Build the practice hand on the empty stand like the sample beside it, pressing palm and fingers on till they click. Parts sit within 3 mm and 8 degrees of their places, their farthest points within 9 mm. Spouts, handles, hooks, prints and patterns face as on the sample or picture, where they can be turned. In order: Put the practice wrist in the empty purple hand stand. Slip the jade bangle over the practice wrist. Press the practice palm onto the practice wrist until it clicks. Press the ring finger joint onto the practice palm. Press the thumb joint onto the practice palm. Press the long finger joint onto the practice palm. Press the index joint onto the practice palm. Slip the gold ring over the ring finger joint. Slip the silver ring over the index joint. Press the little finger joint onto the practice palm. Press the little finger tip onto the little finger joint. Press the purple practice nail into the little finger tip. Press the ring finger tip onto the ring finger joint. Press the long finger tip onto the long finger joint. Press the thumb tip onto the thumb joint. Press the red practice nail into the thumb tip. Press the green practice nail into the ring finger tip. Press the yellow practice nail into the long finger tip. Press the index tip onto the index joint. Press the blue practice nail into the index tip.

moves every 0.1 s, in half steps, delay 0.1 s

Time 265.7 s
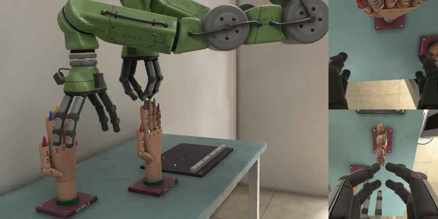C509 R486526476500600500591500458007t518488647i518512647m482511646r482489646e555481505 L458543440501600500553500585126t518574647i518426647m482426647r482574647e534488446

Rt500505500i500495500m500495500r500505500
Rt500504500i500496500m500495500r500504500
R503504501t500504499i500494498m500495498r500505498
R503510501t500508496i500488494m500489495r500511495
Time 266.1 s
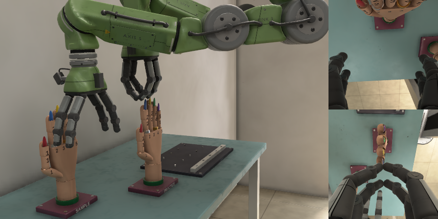C509 R486526476500600500591500458000t518493647i518507647m482507647r482493647e555481505 L458543440501600500553500585126t518574647i518426647m482426647r482574647e534488446

R503510501t500505498i500492497m500494497r500507497
R504510501i500494498
R504510501t500505498i500493497m500491496r500510496
R504510499
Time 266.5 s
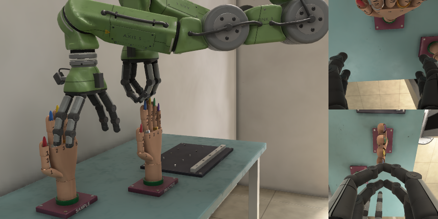C509 R485528476500600500591500458000t518496646i518503646m482506646r482494647e555482506 L458543440501600500553500585126t518574647i518426647m482426647r482574647e534488446

R504508499
Rr500509496
hold
hold
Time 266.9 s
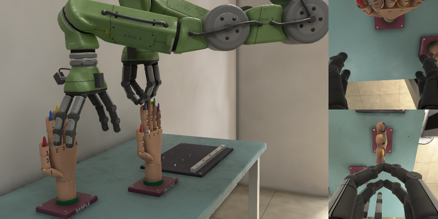C509 R486529475500600500591500458000t518496646i518504645m482506646r482495647e555482505 L458543440501600500553500585126t518574647i518426647m482426647r482574647e534488446

R503502503t500502499i500497499m500496498r500504498
R503498503t500499500i500501501m500501500r500499500
R503490501t500495500i500506501m500504500r500496500
R503482501t500490500i500511501m500508500r500492500
R505472503t500486500i500516500m500513500r500487500
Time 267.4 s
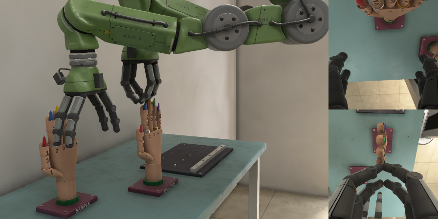C509 R485527476500600501591500458000t518493646i518507646m482509646r482492647e555482505 L458543440501600500553500585126t518574647i518426647m482426647r482574647e534488446

R509466508t500484500i500518500m500517500r500483500
R512464517t500483500i500519500m500519500r500482500
R516466529t500482500i500519500m500519500r500481500
R516466537t500482500i500519500m500519500r500481500
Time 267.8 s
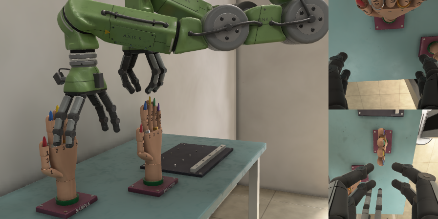C509 R487521478500600500591500458037t518473646i518526647m482527647r482475647e556479506 L458543440501600500553500585126t518574647i518426647m482426647r482574647e534488446

R518466541t500486500i500514500r500485500
R519468538t500492500
R518468536
R517472532
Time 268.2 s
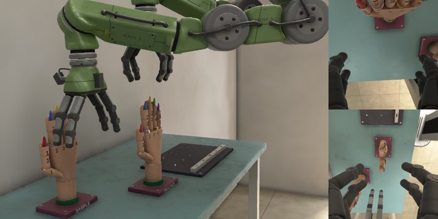C509 R490514486500600500591500458069t518457647i518542647m482542647r482458647e559476511 L458543440501600500553500585126t518574647i518426647m482426647r482574647e534488446

R513476527
R511480522
R510484518
R508490512
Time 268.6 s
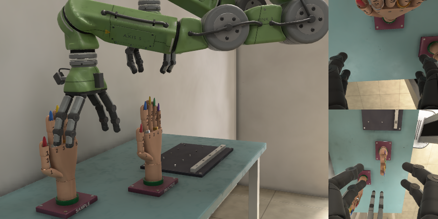C509 R492510491500600500591500458070t518457647i518543647m482543647r482457647e561473514 L458543440501600500553500585126t518574647i518426647m482426647r482574647e534488446

R505492509
hold
Re508476504
hold
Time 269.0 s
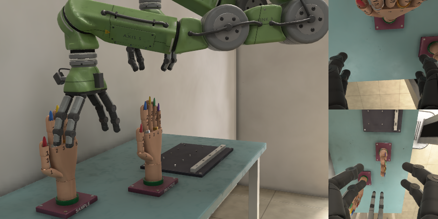C509 R492509493500600500591500458070t518457647i518543647m482543647r482457647e562472515 L458543440501600500553500585126t518574647i518426647m482426647r482574647e534488446

Re508478504
Re508480504
Re508480504
hold
hold
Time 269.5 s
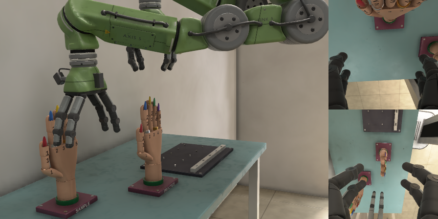C509 R492508493500600500591500458070t518457647i518543647m482543647r482457647e562471515 L458543440501600500553500585126t518574647i518426647m482426647r482574647e534488446

hold
hold
hold
hold
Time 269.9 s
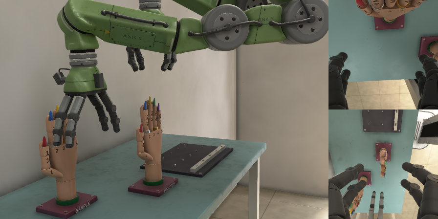C509 R492509493500600500591500458070t518457647i518543647m482543647r482457647e562471515 L458543440501600500553500585126t518574647i518426647m482426647r482574647e534488446

hold
hold
hold
hold
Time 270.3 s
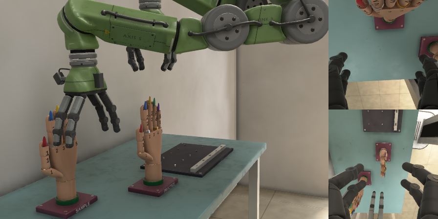C509 R492509493500600500591500458070t518457647i518543647m482543647r482457647e562471515 L458543440501600500553500585126t518574647i518426647m482426647r482574647e534488446

done
